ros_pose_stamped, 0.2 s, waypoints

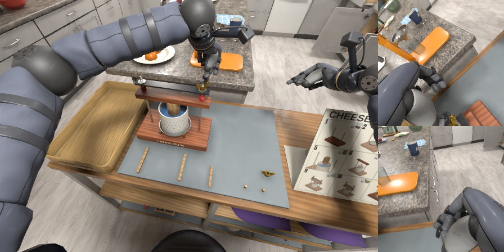R 598 -320 269, 36 59 -72, 85 -52 0, 0, tips 21 44 80, 17 47 124, 6 43 75, -10 40 66, -22 39 60. L 596 -49 291, 0 0 -100, -94 35 0, 41, tips 10 -19 124, 24 -75 125, 6 -76 125, -10 -40 66, -21 -39 59. Base. Head 2 51. Camera 127 3 599, 63 2 -77, 4 -100 0
right_pose: {position: {x: 0.5983, y: -0.3203, z: 0.2689}, orientation: {x: -0.808, y: -0.454, z: -0.327, w: 0.184}}
right_gripper: {position: 0.0000}
right_thumb: {thumb_x: 0.0212, thumb_y: 0.0437, thumb_z: 0.0804}
right_index: {index_x: 0.0174, index_y: 0.0467, index_z: 0.1242}
right_middle: {middle_x: 0.0057, middle_y: 0.0431, middle_z: 0.0749}
right_ring: {ring_x: -0.0102, ring_y: 0.0400, ring_z: 0.0661}
right_little: {little_x: -0.0224, little_y: 0.0388, little_z: 0.0598}
left_pose: {position: {x: 0.5960, y: -0.0491, z: 0.2906}, orientation: {x: 0.572, y: -0.820, z: 0.000, w: 0.000}}
left_gripper: {position: 0.0409}
left_thumb: {thumb_x: 0.0096, thumb_y: -0.0194, thumb_z: 0.1239}
left_index: {index_x: 0.0238, index_y: -0.0751, index_z: 0.1252}
left_middle: {middle_x: 0.0063, middle_y: -0.0757, middle_z: 0.1250}
left_ring: {ring_x: -0.0097, ring_y: -0.0399, ring_z: 0.0662}
left_little: {little_x: -0.0214, little_y: -0.0387, little_z: 0.0594}
base: {forward: 0.0000, left: 0.0000, turn_left: 0.000}
head: {pan: 0.038, tilt: 0.884}

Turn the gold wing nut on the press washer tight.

right_pose: {position: {x: 0.5975, y: -0.3208, z: 0.2690}, orientation: {x: -0.806, y: -0.461, z: -0.324, w: 0.185}}
right_thumb: {thumb_x: 0.0212, thumb_y: 0.0438, thumb_z: 0.0800}
right_index: {index_x: 0.0170, index_y: 0.0481, index_z: 0.1247}
right_middle: {middle_x: 0.0057, middle_y: 0.0431, middle_z: 0.0748}
right_ring: {ring_x: -0.0102, ring_y: 0.0400, ring_z: 0.0660}
right_little: {little_x: -0.0223, little_y: 0.0388, little_z: 0.0597}
left_pose: {position: {x: 0.5774, y: -0.0539, z: 0.2905}, orientation: {x: 0.583, y: -0.813, z: 0.000, w: 0.000}}
left_gripper: {position: 0.0394}
left_thumb: {thumb_x: 0.0153, thumb_y: -0.0224, thumb_z: 0.1239}
left_index: {index_x: 0.0237, index_y: -0.0751, index_z: 0.1252}
left_middle: {middle_x: 0.0066, middle_y: -0.0764, middle_z: 0.1253}
left_ring: {ring_x: -0.0098, ring_y: -0.0401, ring_z: 0.0656}
left_little: {little_x: -0.0208, little_y: -0.0386, little_z: 0.0595}
base: {forward: 0.0007, left: 0.0000, turn_left: 0.000}
head: {pan: 0.039, tilt: 0.883}
